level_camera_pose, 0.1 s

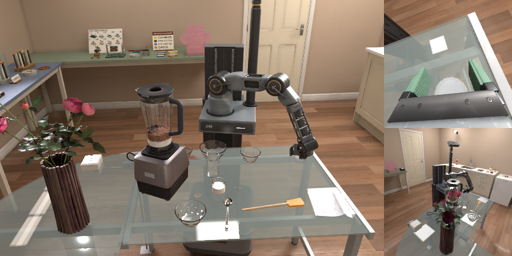R 570 896 1438, 8 69 72, 99 1 -12, 80. Base. Camera 927, -1 45 89, 100 3 0
R643724609508569572599501488080 B500500500

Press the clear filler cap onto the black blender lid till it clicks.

R642722610508569572599501488084
